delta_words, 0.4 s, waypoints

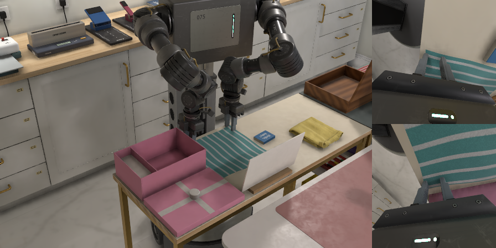R 1 1039 1488, -9 99 -7, 59 0 -81, 30. L 180 1039 1622, 0 100 0, 59 0 -81, 30. Base. Camera 1053, 0 54 84, 100 1 0

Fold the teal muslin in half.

R down 2 tipaway 0 L down 3 tipaway 0 B500500500
